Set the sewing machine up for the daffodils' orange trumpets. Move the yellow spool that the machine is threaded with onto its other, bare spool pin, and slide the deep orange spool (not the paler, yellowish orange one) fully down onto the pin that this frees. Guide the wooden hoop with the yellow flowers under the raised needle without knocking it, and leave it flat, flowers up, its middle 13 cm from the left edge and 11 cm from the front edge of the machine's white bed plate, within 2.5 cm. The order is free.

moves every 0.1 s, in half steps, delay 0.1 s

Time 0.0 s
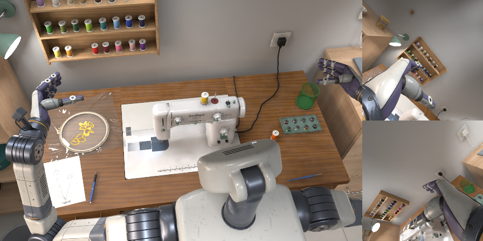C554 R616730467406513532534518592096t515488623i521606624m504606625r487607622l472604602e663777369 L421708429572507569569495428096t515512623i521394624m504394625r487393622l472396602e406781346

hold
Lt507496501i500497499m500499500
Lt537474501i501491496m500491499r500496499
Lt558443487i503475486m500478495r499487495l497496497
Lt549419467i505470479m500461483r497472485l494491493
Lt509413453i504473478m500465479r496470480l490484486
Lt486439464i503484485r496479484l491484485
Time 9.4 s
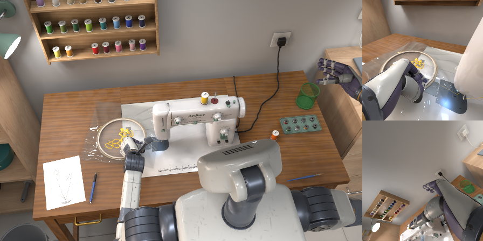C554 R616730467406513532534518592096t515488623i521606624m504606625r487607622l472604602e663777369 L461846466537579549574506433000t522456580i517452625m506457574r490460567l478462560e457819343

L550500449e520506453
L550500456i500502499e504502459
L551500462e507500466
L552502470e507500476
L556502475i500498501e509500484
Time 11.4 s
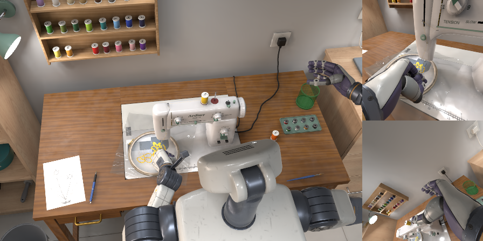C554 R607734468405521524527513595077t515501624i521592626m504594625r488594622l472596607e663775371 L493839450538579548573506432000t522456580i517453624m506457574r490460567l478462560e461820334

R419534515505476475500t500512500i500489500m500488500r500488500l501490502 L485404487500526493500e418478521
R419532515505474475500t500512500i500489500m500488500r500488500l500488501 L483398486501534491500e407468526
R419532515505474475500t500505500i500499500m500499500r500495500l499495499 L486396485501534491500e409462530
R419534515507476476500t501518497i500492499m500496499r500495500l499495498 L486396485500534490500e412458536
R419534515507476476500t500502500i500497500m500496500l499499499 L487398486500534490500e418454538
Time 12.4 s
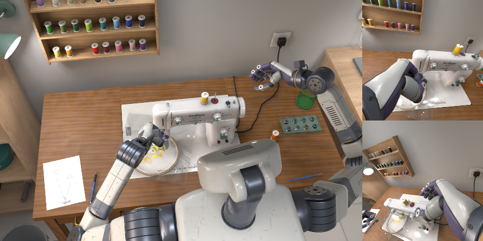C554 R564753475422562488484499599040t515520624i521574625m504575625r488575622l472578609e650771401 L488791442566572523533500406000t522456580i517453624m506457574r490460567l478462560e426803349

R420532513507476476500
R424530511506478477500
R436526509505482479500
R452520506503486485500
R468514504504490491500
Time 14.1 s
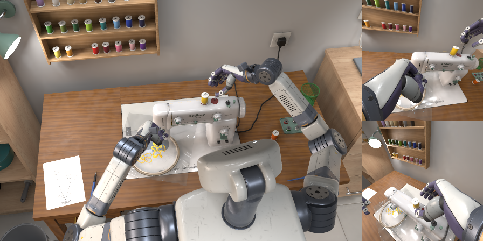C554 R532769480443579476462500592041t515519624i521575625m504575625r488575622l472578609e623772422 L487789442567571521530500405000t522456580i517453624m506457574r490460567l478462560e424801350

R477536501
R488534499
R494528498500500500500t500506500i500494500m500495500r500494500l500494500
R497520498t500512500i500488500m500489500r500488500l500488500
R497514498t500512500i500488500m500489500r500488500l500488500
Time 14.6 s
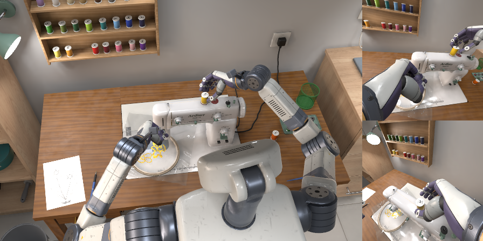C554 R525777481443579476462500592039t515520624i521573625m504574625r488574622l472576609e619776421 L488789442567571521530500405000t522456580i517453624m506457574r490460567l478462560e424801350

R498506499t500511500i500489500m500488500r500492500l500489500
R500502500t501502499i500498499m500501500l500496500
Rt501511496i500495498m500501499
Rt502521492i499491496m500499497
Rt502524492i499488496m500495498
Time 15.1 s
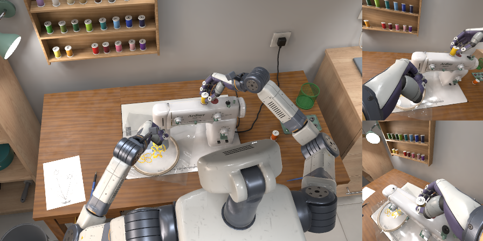C554 R525779481443579476461500592021t515528624i521565626m504565625r488562622l472563609e619777421 L488789442567571521530500405000t522456580i517453624m506457574r490460567l478462560e424801350

Rt502522492
R501498503t502522492i499485495m500493498r500498500l500499500
R501488503
R501474503
R501458503
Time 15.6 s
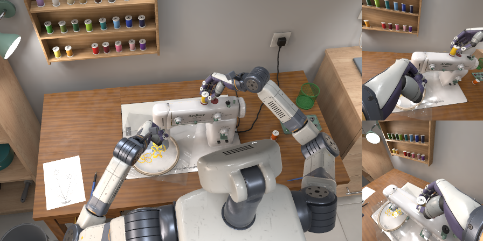C554 R525778480443579476461500592019t515530624i521564625m503565624r488560622l472562609e619777421 L488789442567571521530500405000t522456580i517453624m506457574r490460567l478462560e424801350

R502448501
R501446503
R499450502
R502464501
R504478501
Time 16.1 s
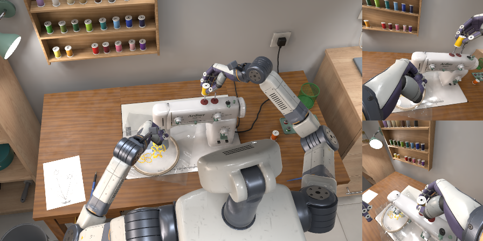C554 R525766481443579477462500592018t515531624i521564625m503565625r488560622l472562609e618771424 L488789442567571521530500405000t522456580i517453624m506457574r490460567l478462560e424801350

R516488501502500497500
R528494502503500495500
R535500502505500496500
R538504502505500496500
R530508502
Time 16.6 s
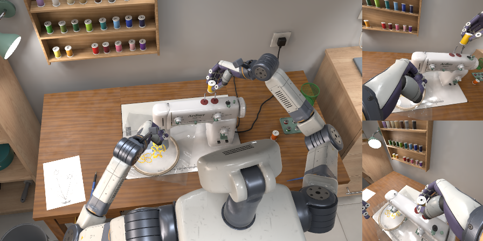C554 R531764481445581479462498592018t515531624i521564625m503565625r488560622l472562609e621769424 L488789442567571521530500405000t522456580i517453624m506457574r490460567l478462560e424801350

R519508501502500497500
R507506500
R502502501
hold
hold
hold
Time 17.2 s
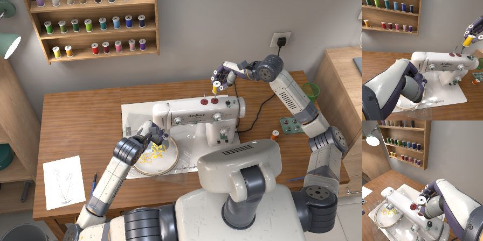C554 R535765481447582480462497592018t515531624i521564625m503565625r488560622l472562609e624770422 L488789442567571521530500405000t522456580i517453624m506457574r490460567l478462560e424801350

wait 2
R500502500499500502500
R500506500497500505500
R503510499495500507500
R503512499
R500512500t501521493m501493498l500499500
R498510499
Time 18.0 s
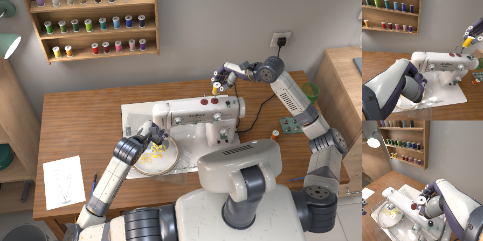C554 R535767481444580478462498592018t515531624i521564625m503565625r488560622l472562609e625771421 L488789442567571521530500405000t522456580i517453624m506457574r490460567l478462560e424801350

R498508499
R500504500
hold
hold
R500512500
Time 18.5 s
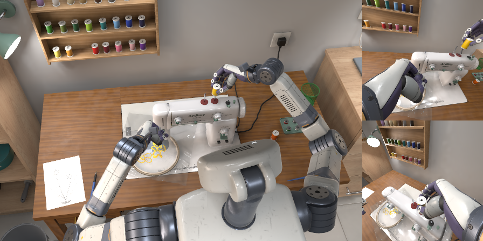C554 R535768481444580478462498592019t514531624i521564625m504565625r488560622l472561609e625772421 L488789442567571521530500405000t522456580i517453624m506457574r490460567l478462560e424801350

R500524500
R500530500
R500532500
R500532500
R500532500
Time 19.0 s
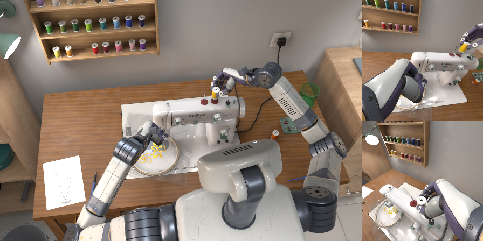C554 R535774481444580478462498592019t513531624i521564625m504565625r488560622l472561609e625775419 L488789442567571521530500405000t522456580i517453624m506457574r490460567l478462560e424801350

R500524500
R500516500t503516495i500489497m500494498e505502496
Rt501506499i500496499m500498499
Rt500499500i500501500m500501500r500501500l500501500
R500502500t499497500i499503500m500503500r500504500l500504500
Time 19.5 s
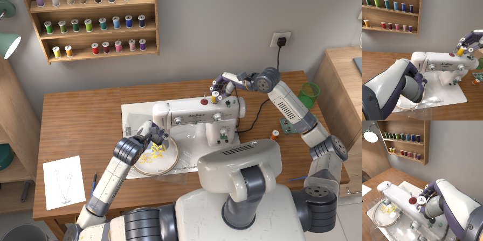C554 R535779481444580478462498592020t514530624i521564625m504565625r488560622l472561609e626777418 L488789442567571521530500405000t522456580i517453624m506457574r490460567l478462560e424801350

Rt499495500i499505500m500505500r500506500l500506500
Rt500493500i500506500m500506500r500510500l500512500
Ri500504500m500503500r500509500
Rt501497500
hold
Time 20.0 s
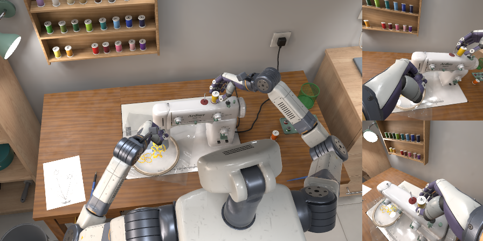C554 R535779481444580478462498592034t514523624i521571626m504572625r488570622l472572609e626777418 L488789442567571521530500405000t522456580i517453624m506457574r490460567l478462560e424801350

hold
hold
hold
R502484501t501497500i500503500m500503500r500503500l500503500
R506466502
R512446501
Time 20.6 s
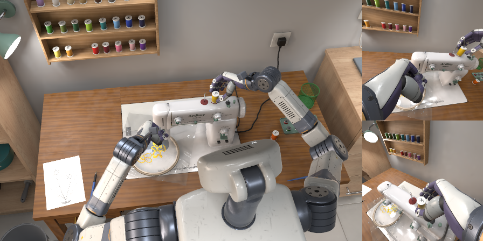C554 R535777481444580478462498592037t515521624i521573626m504573625r487574622l472576609e626776418 L488789442567571521530500405000t522456580i517453624m506457574r490460567l478462560e424801350

R522440496500502500500
R553450483500512500500
R583470467500524500500
R597486458499528502500
R599492454499528502500
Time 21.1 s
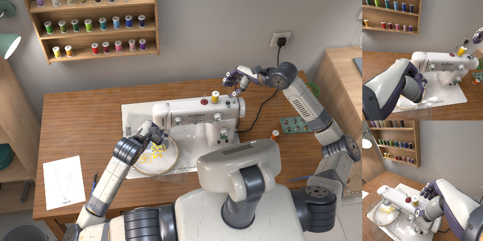C554 R548766477442580485473498596040t515519624i521575626m504575625r487575622l472577609e634772415 L487789442567571521530500405000t522456580i517453624m506457574r490460567l478462560e424801350

R600498457497528501500
R599502459497530501500
R599514462499532502500
R598526463500532500500e583454394
R593544471498530499500e575440394
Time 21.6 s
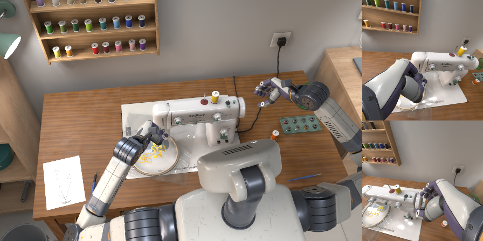C554 R574767467439579502501498600040t515519624i521575626m504575625r487575622l472577609e657768394 L487789442567571521530500405000t522456580i517453624m506457574r490460567l478462560e424801350

R585560483497528501500
R569576494499524502500
R559588502500522500500
R549596507500520500500
R543600512500520500500
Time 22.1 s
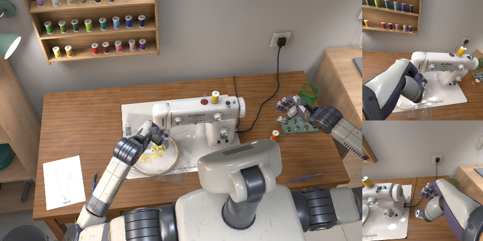C554 R594785464441579515524499597040t515519624i521575626m504575625r487575622l472577609e672752371 L487789442567571521530500405000t522456580i517453624m506457574r490460567l478462560e424801350

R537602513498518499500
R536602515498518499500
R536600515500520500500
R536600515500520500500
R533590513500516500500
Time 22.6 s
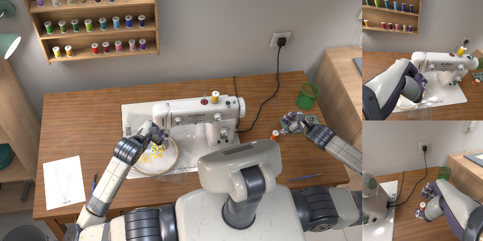C554 R604812468444579525540500592040t515519624i521575626m504575625r487575622l472577609e670762367 L488789442567571521530500405000t522456580i517453624m506457574r490460567l478462560e424801350

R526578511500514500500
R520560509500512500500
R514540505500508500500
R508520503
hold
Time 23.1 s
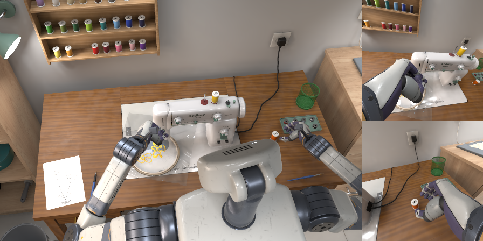C554 R610828471446579530549500587040t515519624i521575626m504575625r487575622l472577609e665776364 L488789442567571521530500405000t522456580i517453624m506457574r490460567l478462560e424801350

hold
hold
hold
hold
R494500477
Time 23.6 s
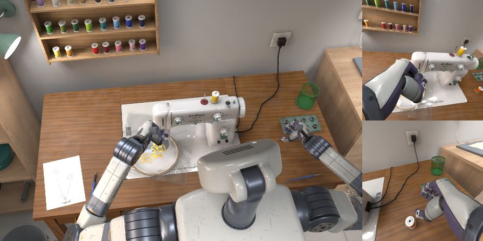C554 R610828471446579531549500587040t515519624i521575626m504575625r487575622l472577609e664777363 L488789442567571521530500405000t522456580i517453624m506457574r490460567l478462560e424801350

R490500452
R486500439
R485498444e509486465
R491500464
hold
